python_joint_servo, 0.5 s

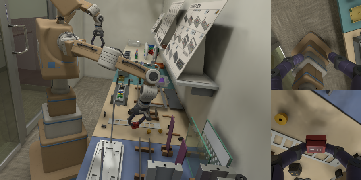R joints 102 73 -126 54 -76 34 -108, 294 -599 63, 1 30 -95, -100 2 0, 28, tips 0 -23 145, 0 22 146. L joints 145 29 -123 115 -67 40 -54, 346 235 283, 0 0 -100, 71 -70 0, 45, tips 0 31 146, 0 -31 146. Torso joints 473. Base. Camera -169 -1300 627, 48 78 -40, 87 -48 12
right.servo_j([1.785, 1.266, -2.195, 0.936, -1.328, 0.600, -1.887])
right.gripper.move(0.028)
right.move_thumb(0.000, -0.023, 0.145)
right.move_index(0.000, 0.022, 0.146)
left.servo_j([2.534, 0.501, -2.140, 2.001, -1.178, 0.694, -0.943])
left.gripper.move(0.045)
left.move_thumb(0.000, 0.031, 0.146)
left.move_index(0.000, -0.031, 0.146)
torso.move(0.473)
base.move(0.000, 0.000, 0.000)

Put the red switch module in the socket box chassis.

right.servo_j([1.944, 1.329, -2.005, 1.454, -1.440, 0.398, -1.425])
right.gripper.move(0.013)
right.move_thumb(0.000, -0.009, 0.140)
right.move_index(0.000, 0.001, 0.137)
left.servo_j([2.533, 0.500, -2.140, 2.000, -1.178, 0.694, -0.944])
left.move_index(0.000, -0.031, 0.147)
